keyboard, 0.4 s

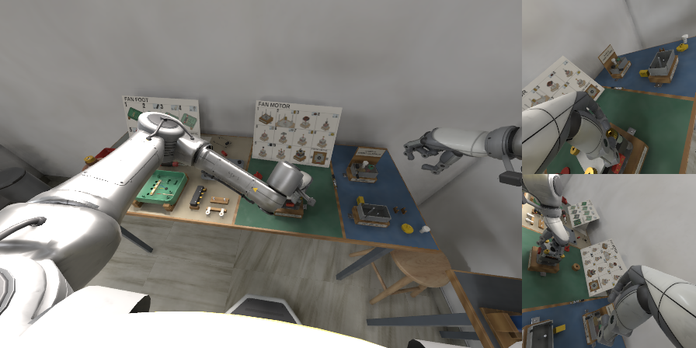R 446 355 351, 11 96 25, -59 -14 80, 12, tips 16 30 123, 18 71 124, 6 47 80, -11 43 71. L 146 558 374, 1 100 1, -63 1 -78, 5, tips 17 -36 122, 19 -66 123, 7 -48 70, -11 -45 62. Base. Head 7 49. Camera 683, 0 75 66, 100 0 0

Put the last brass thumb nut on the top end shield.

L> f1 e15 x5
